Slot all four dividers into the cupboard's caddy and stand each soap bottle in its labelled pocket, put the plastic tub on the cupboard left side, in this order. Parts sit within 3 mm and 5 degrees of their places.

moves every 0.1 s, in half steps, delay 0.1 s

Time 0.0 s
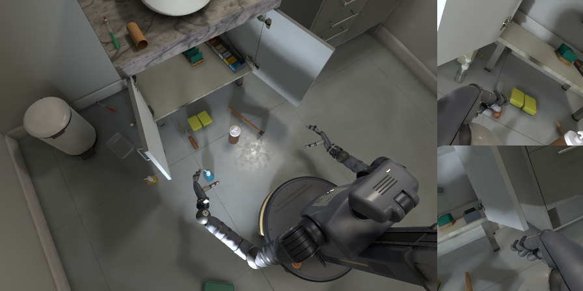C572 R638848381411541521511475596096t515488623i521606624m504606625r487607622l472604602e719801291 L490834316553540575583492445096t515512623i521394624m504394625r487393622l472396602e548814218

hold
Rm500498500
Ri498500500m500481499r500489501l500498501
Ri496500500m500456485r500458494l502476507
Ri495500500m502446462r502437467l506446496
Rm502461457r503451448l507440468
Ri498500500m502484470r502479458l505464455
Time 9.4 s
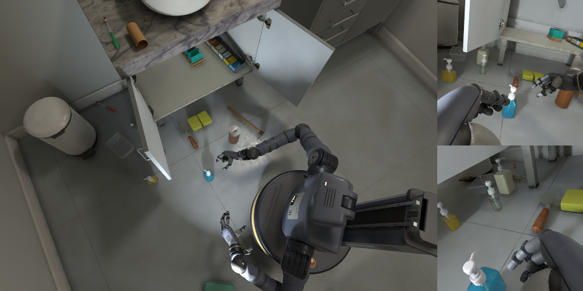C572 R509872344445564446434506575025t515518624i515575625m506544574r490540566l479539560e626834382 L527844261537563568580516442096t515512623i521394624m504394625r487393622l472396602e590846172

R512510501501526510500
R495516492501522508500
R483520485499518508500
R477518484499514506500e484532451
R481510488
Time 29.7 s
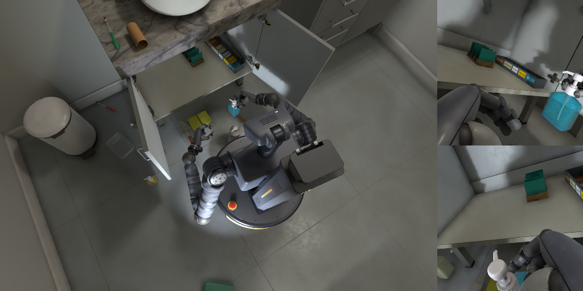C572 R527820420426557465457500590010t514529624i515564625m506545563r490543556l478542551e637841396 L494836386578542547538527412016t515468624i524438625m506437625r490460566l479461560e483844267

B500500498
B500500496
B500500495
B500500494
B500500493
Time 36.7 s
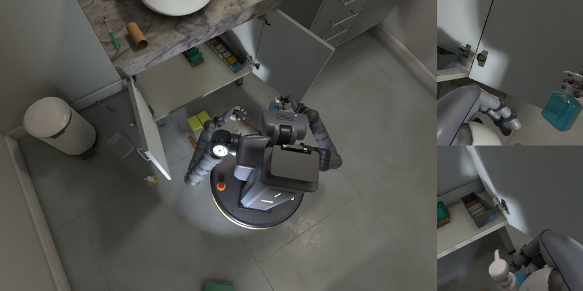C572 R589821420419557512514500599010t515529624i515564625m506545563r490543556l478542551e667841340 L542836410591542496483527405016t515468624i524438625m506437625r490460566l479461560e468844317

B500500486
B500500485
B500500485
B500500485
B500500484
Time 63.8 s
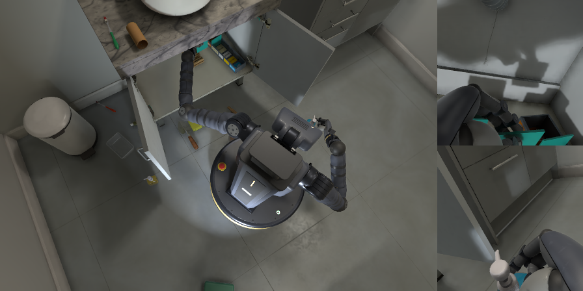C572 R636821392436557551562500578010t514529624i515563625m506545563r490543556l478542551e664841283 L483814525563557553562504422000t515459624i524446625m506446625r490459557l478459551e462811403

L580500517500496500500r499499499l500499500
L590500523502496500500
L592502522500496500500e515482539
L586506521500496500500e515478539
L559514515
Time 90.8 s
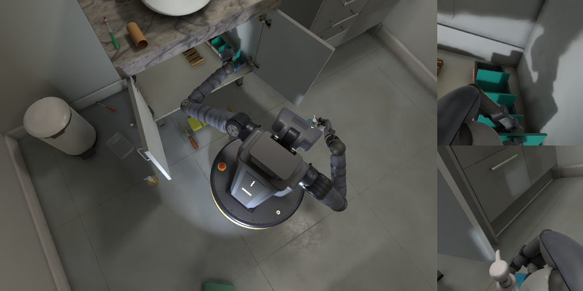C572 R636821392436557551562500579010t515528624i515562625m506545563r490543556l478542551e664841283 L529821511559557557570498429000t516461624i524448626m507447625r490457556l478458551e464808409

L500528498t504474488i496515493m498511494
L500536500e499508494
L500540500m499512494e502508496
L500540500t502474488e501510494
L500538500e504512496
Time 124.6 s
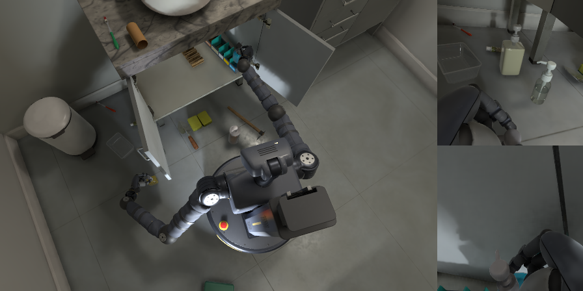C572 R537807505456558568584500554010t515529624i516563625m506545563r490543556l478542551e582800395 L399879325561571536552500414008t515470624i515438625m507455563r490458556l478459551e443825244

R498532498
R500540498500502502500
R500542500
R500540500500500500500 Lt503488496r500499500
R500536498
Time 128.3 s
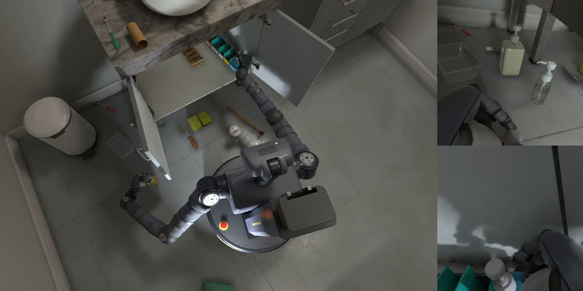C572 R536826506456558569584501554021t515521624i516572625m506543574r490541565l478540558e580807392 L399879325561571536552500414008t516470624i515439625m507455563r490457556l478459551e443825244

hold
hold
Rt500504500i500496500
Rt500505500
Ri499495500
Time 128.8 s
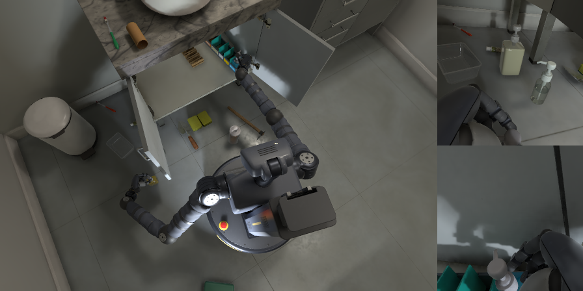C572 R536825506456558569584501554018t515523624i516570625m506543574r490540566l479540559e580806392 L399879325561571536552500414008t515470624i515439625m507455563r490457556l478459551e443825244

Rt499504500i499495500
Rt500503500i500495500
Rt500504500i501494500
Rt500501500i500499499
Rt500504499i500494498
Rt501509498i501489497m500500498r500500497l500500498
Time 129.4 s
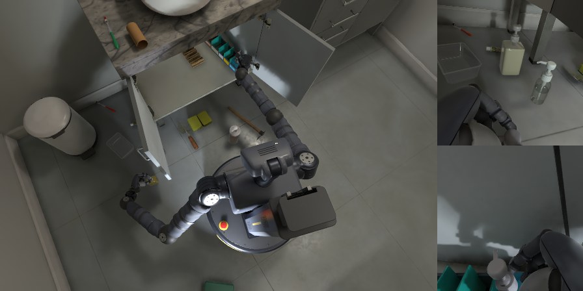C572 R536825506456558569584501554011t515528624i515565625m506543574r490540566l479540559e580806392 L399879325561571536552500414008t515470624i515439625m507455563r490457556l478459551e443825244

Rt501512496i502486496m500500497
Rt501512497m500500497r500500497l501500497
R498496500t501512497m500500497r500500497
R500490500m500500497l501501498
R500492498m500500497r500500497l500500498
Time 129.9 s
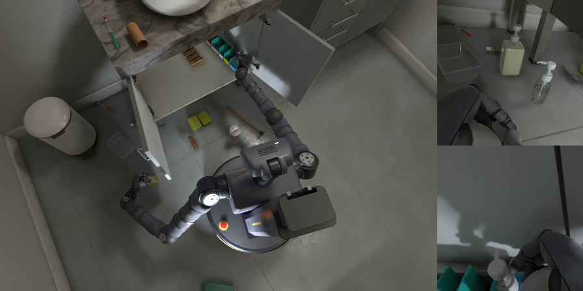C572 R536825506456558569584501554010t515529624i515564625m507543569r490540561l479540555e580806392 L399879325561571536552500414008t515470624i515439625m507455563r490457556l478459551e443825244

R502494498502500500500
Rt502513497m500500497r500501497l500500498
R504496498
Rm500500497r500501498l500501498
R504498498
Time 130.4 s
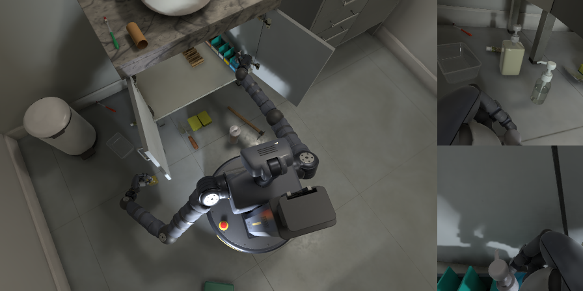C572 R536825505456557569584500554009t514529624i515564625m507543565r490541558l479540552e581807392 L399879325561571536552500414008t515470624i515439625m507455563r490457556l478459551e443825244

R502500498
R502502500m500501499r500501499l500501499
R500504500
R498506500t502509498i502490498
Rt500503499i500497499 Lt502487497
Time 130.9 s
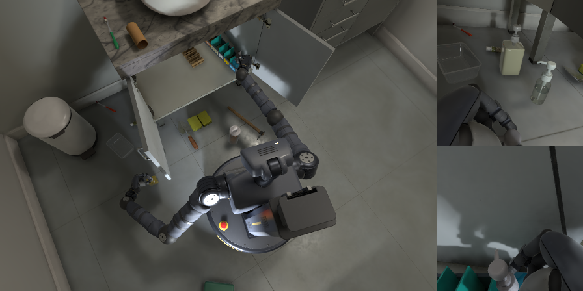C572 R536825505456557569584500554010t515529624i515564625m507544563r490542556l478542551e581808392 L399879325561571536552500414008t515470624i515439625m507455563r490457556l478459551e443825244

Rt499499500i500501500m500499501r500499501l500499501
R500502498t499498500i500502500
Rt499496500i500502500
Rt500495500i500503500
Rt500495500i500505499m500500504r500500502l501499502
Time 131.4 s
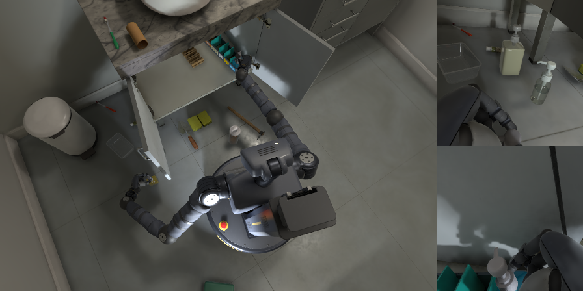C572 R536826505456557569584500554015t514526624i515569626m507543564r490541557l478541552e581808392 L399879325561571536552500414008t515470624i515438625m507455563r490457556l478459551e443825244

Rm500500506r500499506l501498503
R500500500m499500506l501499505
Rm499500505r500500503
Ri500500501m500500504r500500502l500500503
Rr500500502
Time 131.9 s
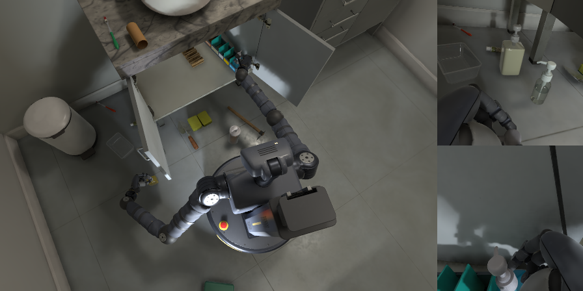C572 R536826505456557569584500554021t514522624i515573625m506543572r491540563l479539557e581808392 L399879325561571536552500414008t515470624i515438625m507455563r490457556l478459551e443825244

R502500500i500499500l500500502
Rr499500502
hold
R500498500
R502498502
R504496504t501504500i500497500
Rt501505500i500496500
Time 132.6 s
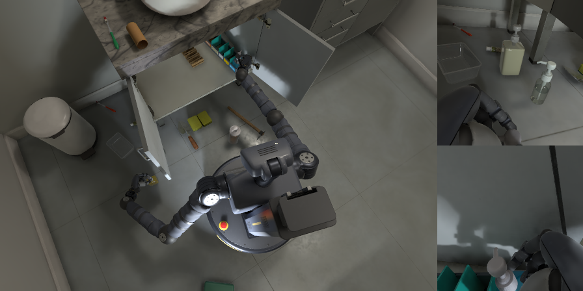C572 R537826505456557569584500554019t515523624i515572625m507543574r490540566l479539560e581808392 L399879325561571536552500414008t515470624i515438625m507455563r490457556l478459551e443825244

Ri500496500
Rt500504500i500496500
Rt500503500i500496500
Rt500501500i500496500
Rt500499500i500496500
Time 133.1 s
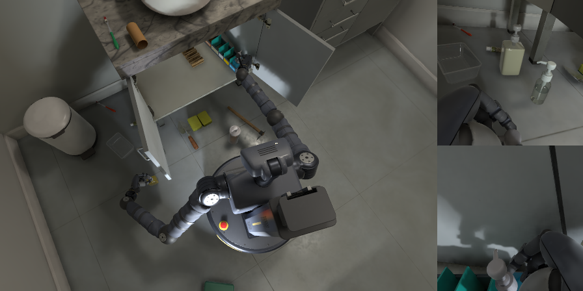C572 R537825505456557569584500554012t515527624i515566625m507543574r490540566l479539560e581808392 L399879325561571536552500414008t515470624i515438625m507455563r490457556l478459551e443825244

Rt500502500i500499500
Rt500508498i500495498m500500499r500501499l500500499
Rt501512497i501490497m500500497r500500497l501500497
R498500500t501513497i502488497
R498496500i502488497m500500497r500500497l501501497
R500492500m500500497r500500497
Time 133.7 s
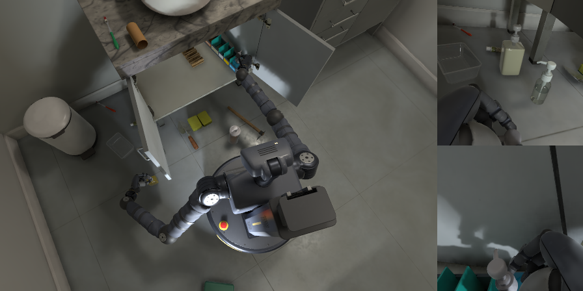C572 R537825505456557569584500554009t515529624i516565625m507543571r490540563l479539557e581808392 L399879325561571536552500414008t515470624i515438625m507455563r490457556l478459551e443825244

Rm500500497l500500498
R498492498m500500497r500500497l500500498
hold
R498496498m500500497r500501497l500501498
R498498498
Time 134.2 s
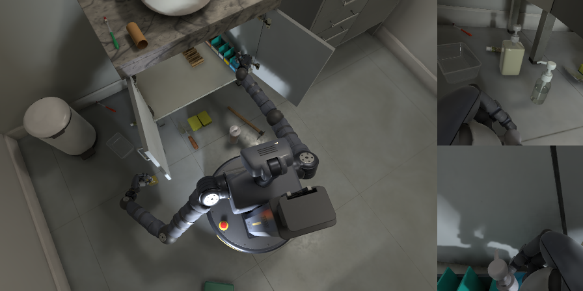C572 R536825505456557569584500554009t514529624i515565625m507543566r490540559l478540553e581807392 L399879325561571536552500414008t515470624i515438625m507455563r490457556l478459551e443825244

Rm500500497r500501498l500501498
R498500498
R500502498
R502504500t503512497m500502499r500501499l500501499
R504504500t502509498i501491498m500501499
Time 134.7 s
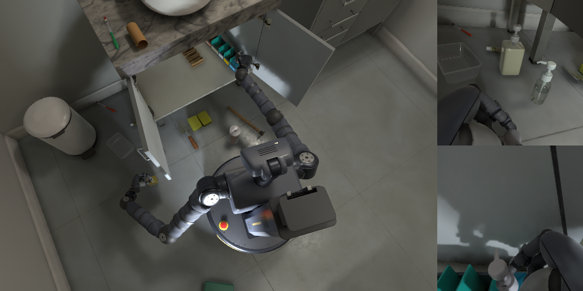C572 R536825505456557569584500554010t514529624i515565625m507544563r490541557l478541551e581808392 L399879325561571536552500414008t515470624i515438625m507455563r490457556l478459551e443825244

R502504500t500503499i500497499m500500501l501500500
Rt499499500i500501500m500499501r500499501l500499501
Rt499498500i500502500
Rt499497500i500503500
Rt499496500i500504500
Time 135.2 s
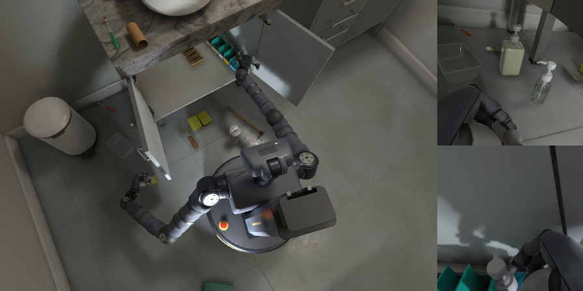C572 R536826505456557569584500554014t515527624i515567625m507544564r490541557l478541552e581808392 L399879325561571536552500414008t515470624i515438625m507455563r490457556l478459551e443825244

Rt500495500i500505500m500499505r500500502l501500501
Rm500500506r500500506l501498503
Rm499500506l501498505
Rm499500506r500500503l500500504
Rr500500502l500500503
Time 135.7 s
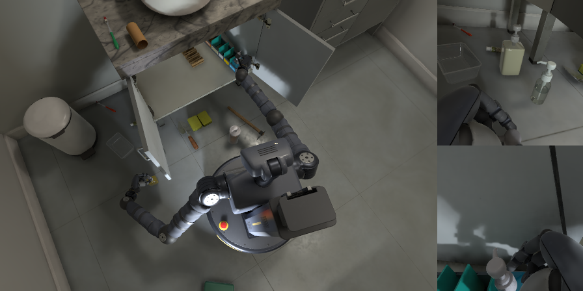C572 R536826505456557569584500554020t514522624i515572625m506543571r490540563l478539556e581808392 L399879325561571536552500414008t515470624i515438625m507455563r490457556l478459551e443825244

Rr500500502
R498500500r500500502l500500502
Rm500501501r500500502
Rl501500501
R502498498
R511492485e528516500 L500496500
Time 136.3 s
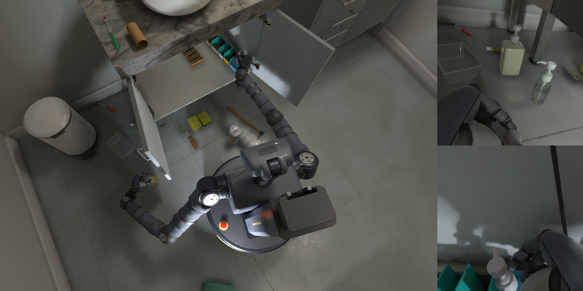C572 R536826505456557569584500554021t514522624i515573625m506543574r490540566l478540559e580808392 L399879325561571536552500414008t515470624i515438625m507455563r490457556l478459551e443825244

R522486470 L500492500
R528480453498500500500 L500486500
R529476441494498499500 L502482498
R518476426484492495500 L509476493
R503478411475488494500e536522493 L517472489
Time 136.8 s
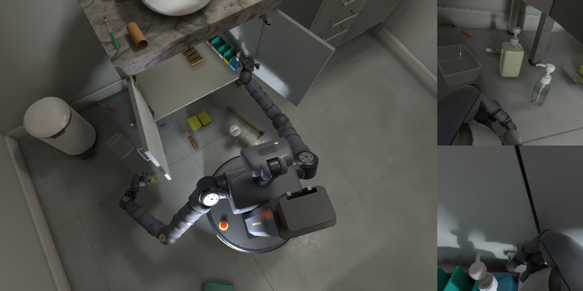C572 R542821493456560567584501555021t514522624i515573625m506544574r490540566l479539559e594818389 L399876325561571536552500414008t515470624i515438625m507455563r490457556l478459551e444823242

R490488406471482494500e528516494 L531472481
R484502405471476494500 L542474474
R488508405474472496500 L557478467500502500500
R498512404478468498500 L569484462
R504512405482464500500e546530478 L581492455e583510455
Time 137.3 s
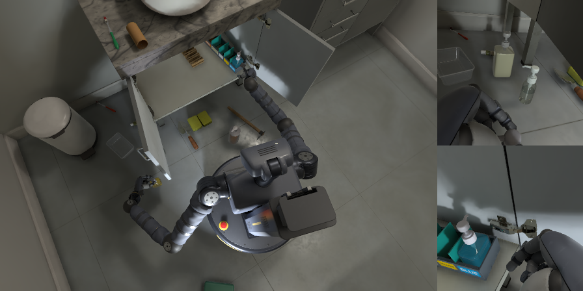C572 R539821466448575541571512569021t514522624i515573625m506544574r490540566l479539559e602825385 L411869318560571536551500414008t515470624i515438625m507455563r490457556l478459551e455820230

R506514407484462501500e550528478 L586498453500498498500e606530467
R508514409486462501500e548528474 L588504454e617536478
R509514413488462503500e548528470 L587506459500498500500e615530488
R509516415490462503500 L586508467500498500500e614528498
R511516415490462505500 L586508477500498498500e602514499
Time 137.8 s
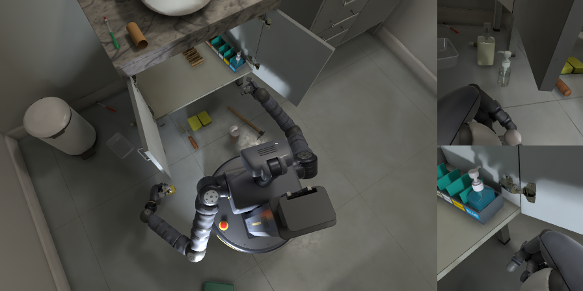C572 R541824442439578514547521586021t514522624i515573625m506544574r490540566l479539559e612831379 L432869307560571537553500415008t515470624i515438625m507455563r490457556l478459551e480827224

R511516415492460505500 L586506493502498498500
R511516415494460502500 L585502507
R511516415494462502500 L582498525
R511518413492462503500 L579492537
R510522409492460501500 L576488548500502500500e538488499
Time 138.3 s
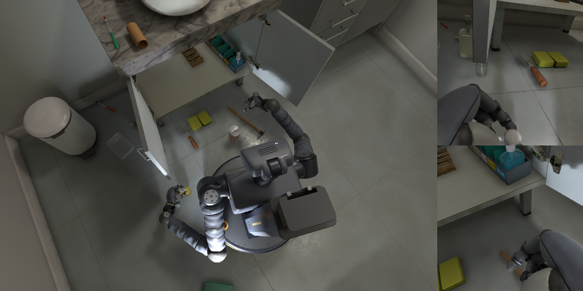C572 R544828418437576487513528595021t514522624i515573625m506544574r490540566l479539559e625838369 L455871306559571539554500416008t516470624i515438625m507455563r490457556l478459551e504827224

R508524405494460497500 L571488552500504500500e513480487
R506528403496464494500 L560488551500504500500e493482485
R504532407495466492500 L550488546500504500500e494494495
R502532426495474490500 L537488537500504500500e500506504
R502526450495482492500 L526492526500504500500
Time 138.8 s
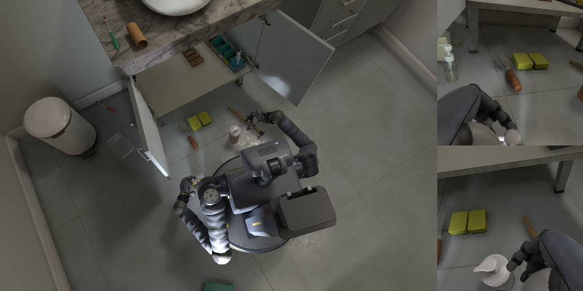C572 R546836391448577462481533593021t514522624i515573625m506544574r490540566l479539559e634841360 L473868320560571536552500414008t516470624i515438625m507455563r490457556l478459551e508824222

R500514474 L515496517
R499504492 L507496509
hold
L502498500
hold
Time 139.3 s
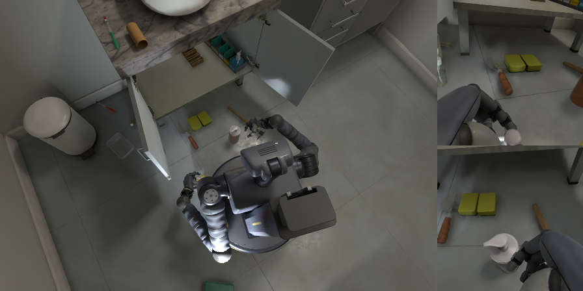C572 R547839384454578457475535590021t514522624i515573625m506544574r490540566l479539559e636841358 L477866324561571535550500414008t516470624i515439625m507455563r490457556l478459551e508826224

L500500500
hold
hold
B500500490
B500500474
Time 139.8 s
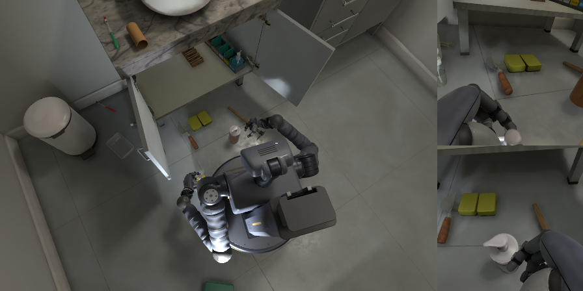C572 R547839384454578457475535590021t514522624i515573625m506544574r490540566l479539559e636841358 L477867324561571535550500414008t516470624i515439625m507455563r490457556l478459551e508826224

R502500500 L500498500500502500500 B500500456
B500500444
R502500500 L500500502 B500500439
R502500500 B500500441
B500500451
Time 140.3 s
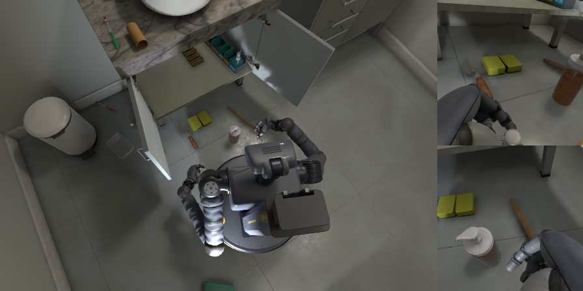C572 R563839383448578465490535593021t514522624i515573625m506544574r490540566l479539559e646841343 L485867336566571524535500406008t516470624i515439625m507455563r490457556l478459551e498826232

B500500466
B500500484
R498500500 L498498498 B500500496
R498500500500500498500 B500500499
B500500497
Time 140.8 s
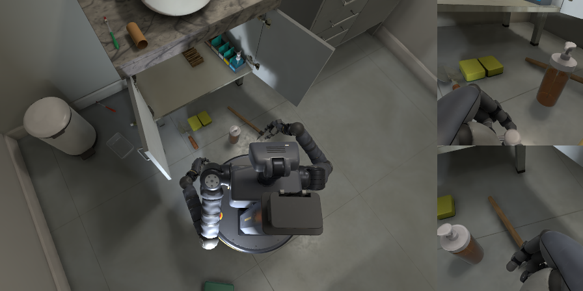C572 R574839381444578471501535594021t514522624i515573625m506544574r490540566l479539559e652841332 L490867343568571517524500403008t516470624i515439625m507455563r490457556l478459551e492826238

B500500495
B500500493
B500500491
B500500489
B500500488
